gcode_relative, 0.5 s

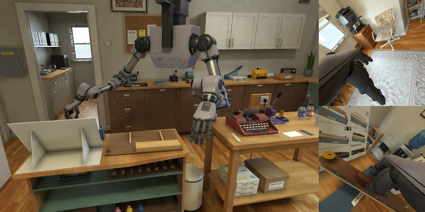R 438 -545 1003, 0 0 -100, 88 -48 0, 12, tips 15 32 124, 22 59 125, 5 59 125, -12 42 56, -28 39 51. L 488 351 1125, 0 0 -100, -100 0 0, 96, tips 15 12 123, 26 -105 124, 5 -106 125, -16 -106 122, -40 -102 103. Base. Camera 1196 568 1478, -83 -48 -30, -50 87 -1

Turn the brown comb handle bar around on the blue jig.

T1 G91 G1 X2.5 Y-3.1 Z2.7 A0.2 B0.2 C-20.7 S0.0
